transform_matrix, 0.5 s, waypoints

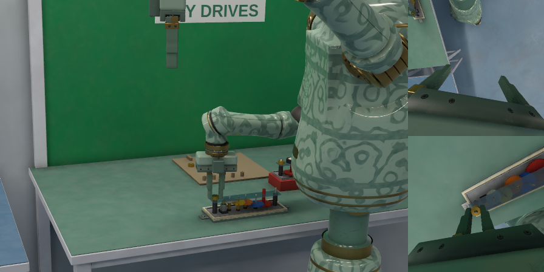R 319 -247 868, 0 0 -100, -100 -9 0, 20. L 444 241 1336, 0 0 -100, 0 100 0, 110. Base. Camera 435 1553 1550, -4 -96 -27, -100 4 3
right matrix: 0.089 -0.996 -0.002 0.319 -0.996 -0.089 -0.002 -0.247 0.002 0.003 -1.000 0.868; gripper: 0.020
left matrix: -1.000 -0.002 -0.003 0.444 -0.002 1.000 0.000 0.241 0.003 0.000 -1.000 1.336; gripper: 0.110
base: 0.000 0.000 0.000

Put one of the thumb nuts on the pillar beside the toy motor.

right matrix: -0.851 -0.526 0.000 0.320 -0.526 0.851 0.000 -0.246 0.000 0.000 -1.000 0.868; gripper: 0.014
left matrix: -1.000 -0.002 -0.004 0.444 -0.002 1.000 -0.001 0.241 0.004 0.000 -1.000 1.336
